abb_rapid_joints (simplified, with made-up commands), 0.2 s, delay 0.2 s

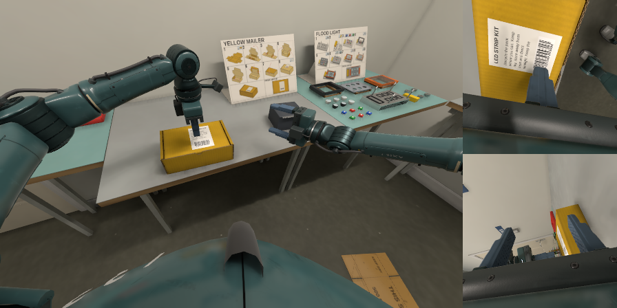R joints 85 50 -111 92 -122 -20 116, 600 -117 936, 60 79 -10, -7 -8 -99, 80. L joints 85 29 -77 82 83 -99 -18, 531 138 924, 3 1 -100, -94 -33 -3, 0. Torso joints 331. Base. Head 3 46. Camera 110 4 1261, 70 4 -72, 5 -100 0
T_ROB_R: MoveAbsJ [85.2,50.0,-110.6,91.9,-122.3,-20.3,115.8], v10, fine, tool0;
T_ROB_R: g_MoveTo 80.4;
T_ROB_L: MoveAbsJ [84.9,28.7,-77.5,82.3,82.7,-98.7,-18.0], v10, fine, tool0;
T_ROB_L: g_MoveTo 0.0;
Set_torso [331.2];
Set_base [0.0,0.0,0.0];
Set_head [2.9,45.7];

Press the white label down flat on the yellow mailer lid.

T_ROB_R: MoveAbsJ [87.0,49.0,-112.1,90.3,-123.2,-21.1,118.3], v40, fine, tool0;
T_ROB_L: MoveAbsJ [87.2,45.6,-76.5,101.4,82.7,-99.2,-16.3], v400, fine, tool0;
T_ROB_L: g_MoveTo 26.0;
Set_torso [330.2];
Set_base [0.1,0.0,0.0];
Set_head [2.8,45.7];
